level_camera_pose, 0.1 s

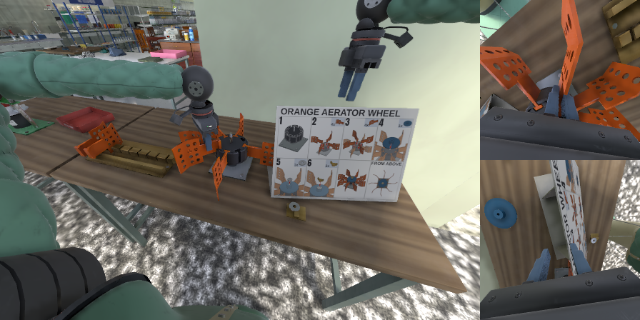R 324 176 496, 0 99 -15, -3 -15 -99, 40. L -114 342 460, 1 100 0, -48 0 87, 7. Base. Camera 474, 0 66 75, 100 0 0
R581544374500599485497485401040 L471586365501600500452500587007 B500500500

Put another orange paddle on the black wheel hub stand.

L471590365500600499451501587000
